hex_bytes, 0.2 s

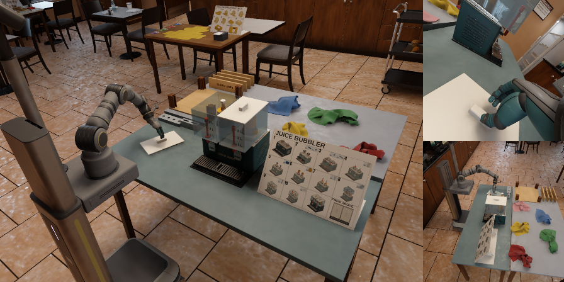R -355 946 1507, 15 99 9, 53 -1 -85, 25, tips 13 21 105, 17 58 105, 4 59 106. Base. Camera 1005, -4 55 83, 100 7 0

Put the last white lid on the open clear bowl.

7F57F0819800800800AF7800800800800800800800800800800800800
